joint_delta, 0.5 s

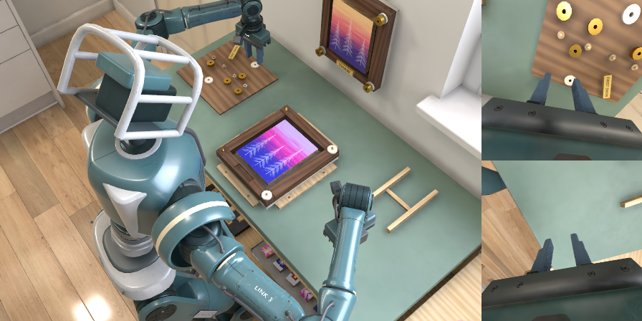R joints 85 77 -79 122 -88 95 -46, 365 -328 123, 0 1 -100, 100 2 0, 33. L joints 80 56 -78 75 85 -93 35, 529 393 83, -1 -2 -100, -28 96 -2, 39. Torso joints 352. Base. Camera -62 -739 1261, 24 54 -81, 87 -49 -7

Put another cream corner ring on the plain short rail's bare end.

R503500502500504504500500 L477476481390495554480500 T497 B500500500
